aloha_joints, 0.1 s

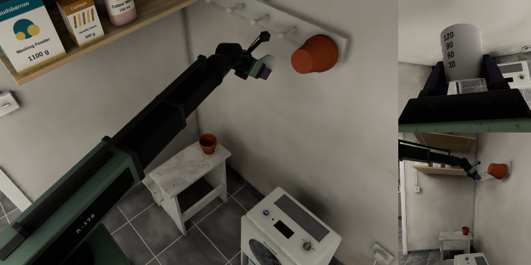R joints 75 153 149 -16 -46 22, 235 -810 1173, 0 -72 -69, -100 1 0, 59. Torso joints 830. Base. Camera -378 -124 1878, 56 -37 -74, -63 -77 -9
[1.304, 0.153, 0.149, -0.272, -0.803, 0.384, 0.63, 0.830, 0.000, 0.000, 0.000]

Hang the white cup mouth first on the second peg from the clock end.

[1.305, 0.155, 0.150, -0.263, -0.819, 0.378, 0.52, 0.858, 0.000, 0.000, 0.000]
